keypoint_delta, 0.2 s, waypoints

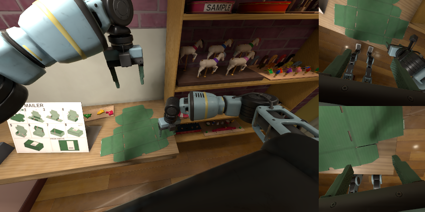R 45 536 361, -8 100 -2, 94 8 33, 79. L -112 203 362, 0 100 1, 95 0 30, 80. Base. Camera 629, 0 67 75, 100 0 0

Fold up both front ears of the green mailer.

R500506499537503513463497487 L476561484465499488542501512 B500500500
